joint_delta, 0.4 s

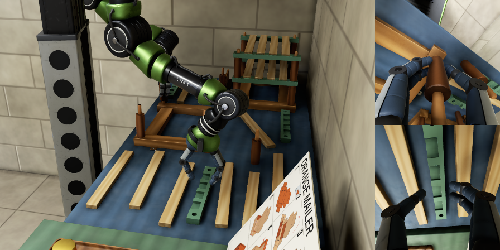R joints 34 -2 75 -12 -112 -18, 296 -394 64, -1 0 -100, 96 -28 0, 43, tips 0 -31 145, 12 30 146, -12 30 146. L joints -29 -31 102 -31 -99 -46, 191 228 86, -1 3 -100, -22 97 4, 20, tips 0 19 144, 12 -18 147, -12 -19 146. Torso joints 816. Base. Camera 196 -1380 688, 5 90 -43, 100 -6 0

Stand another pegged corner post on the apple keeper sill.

R499515440506548511501t500500500i500500500m500500500 L499504486501508506485t500480492i500518493m500517494 B500500500
